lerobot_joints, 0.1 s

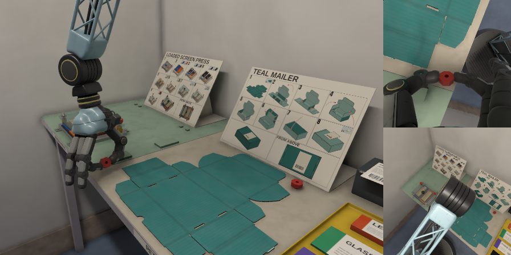R joints 59 61 24 132 -110 36 -76, 361 -281 34, -13 -18 -98, -79 61 0, 25, tips 0 -26 158, 30 98 175, 0 22 160, -30 99 175. Torso joints 688. Base. Camera -362 -499 435, 93 -3 -37, -3 -100 1
{"j1.pos": 58.7, "j2.pos": 61.3, "j3.pos": 24.2, "j4.pos": 132.5, "j5.pos": -109.8, "j6.pos": 36.1, "j7.pos": -75.8, "grip.pos": 16, "thumb_x.pos": 0.0, "thumb_y.pos": -26.3, "thumb_z.pos": 157.6, "index_x.pos": 30.3, "index_y.pos": 98.4, "index_z.pos": 174.6, "middle_x.pos": 0.0, "middle_y.pos": 21.7, "middle_z.pos": 159.7, "ring_x.pos": -30.3, "ring_y.pos": 98.5, "ring_z.pos": 174.7, "t1.pos": 687.6, "forward.pos": 0.0, "left.pos": 0.0, "turn_left.pos": 0.0}

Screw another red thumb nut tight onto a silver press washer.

{"j1.pos": 49.2, "j2.pos": 63.6, "j3.pos": 22.5, "j4.pos": 130.2, "j5.pos": -102.5, "j6.pos": 47.5, "j7.pos": -74.0, "grip.pos": 6, "thumb_x.pos": 0.0, "thumb_y.pos": -22.4, "thumb_z.pos": 155.5, "index_x.pos": 30.3, "index_y.pos": 94.4, "index_z.pos": 176.6, "middle_x.pos": 0.0, "middle_y.pos": 14.9, "middle_z.pos": 157.1, "ring_x.pos": -30.3, "ring_y.pos": 94.9, "ring_z.pos": 176.0, "t1.pos": 688.0, "forward.pos": -0.1, "left.pos": 0.0, "turn_left.pos": 0.0}
